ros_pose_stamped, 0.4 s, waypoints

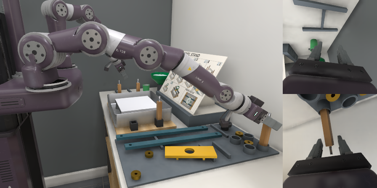R 787 -364 120, 84 -20 -50, 23 97 0, 50. L 425 490 146, 45 36 -81, -16 93 33, 50. Base. Camera 192 -804 406, 26 92 -30, 96 -27 -1
right_pose: {position: {x: 0.7874, y: -0.3643, z: 0.1195}, orientation: {x: 0.101, y: 0.860, z: -0.058, w: 0.497}}
right_gripper: {position: 0.0503}
left_pose: {position: {x: 0.4250, y: 0.4895, z: 0.1463}, orientation: {x: -0.035, y: 0.952, z: 0.182, w: 0.244}}
left_gripper: {position: 0.0501}
base: {forward: 0.0000, left: 0.0000, turn_left: 0.000}

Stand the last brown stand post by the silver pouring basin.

right_pose: {position: {x: 0.7873, y: -0.3646, z: 0.1195}, orientation: {x: 0.101, y: 0.860, z: -0.058, w: 0.496}}
right_gripper: {position: 0.0047}
left_pose: {position: {x: 0.4250, y: 0.4895, z: 0.1462}, orientation: {x: -0.035, y: 0.952, z: 0.182, w: 0.244}}
base: {forward: 0.0000, left: -0.0001, turn_left: 0.000}
